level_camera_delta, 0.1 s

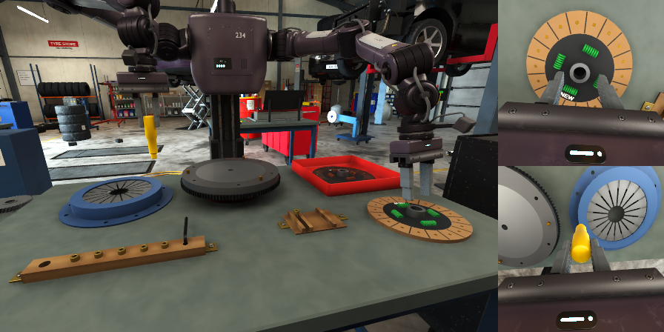R -258 72 627, 0 100 0, -97 0 -23, 27. L 379 222 502, 9 98 -19, -92 0 -39, 50. Base. Camera 1135, 0 29 96, 100 1 0

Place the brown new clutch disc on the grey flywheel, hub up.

R500500500500500500473 L501508499500500500500 B500500500
